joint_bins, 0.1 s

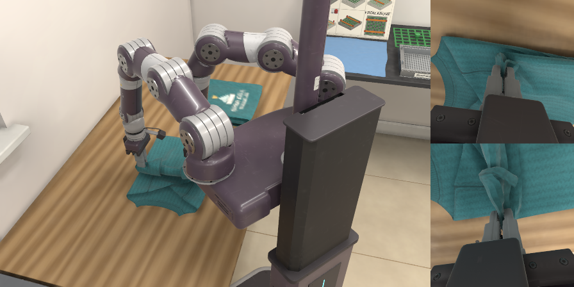R joints -46 60 15 98 0 7 7, 316 80 75, 0 0 -100, 64 -77 0, 8. L joints 4 62 17 82 0 19 36, 485 218 76, 0 0 -100, 64 -77 0, 7. Torso joints 832. Base. Camera -606 577 1090, 65 -40 -65, -55 -83 -4

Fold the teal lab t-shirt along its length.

125 132 128 125 128 127 131 14 130 130 129 127 128 125 126 14 128 128 128 128
